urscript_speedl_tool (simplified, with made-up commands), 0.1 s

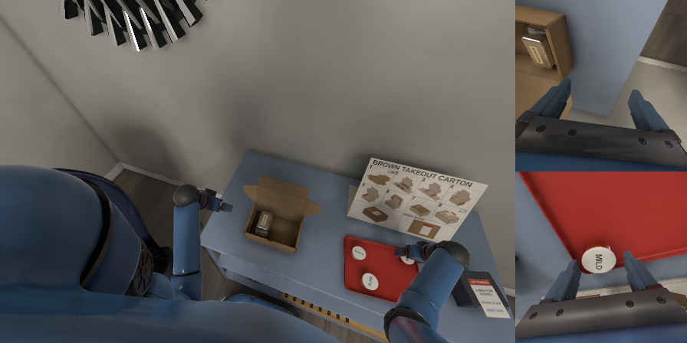R 610 857 233, 7 97 23, -95 0 32, 71. L -159 738 401, 27 90 35, -92 13 37, 94. Base. Head 20 52. Camera 1701, 0 79 61, 100 0 0

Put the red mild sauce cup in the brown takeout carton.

right: speedl(in_tool([0.010, 0.001, 0.023, 0.00, 0.00, 0.00]), a=5)
right: rq_move(63)
left: speedl(in_tool([0.000, 0.000, 0.000, 0.00, 0.00, 0.00]), a=5)
left: rq_move(0)
set_base([0.000, 0.000, 0.00])
set_head([0.00, 0.00])
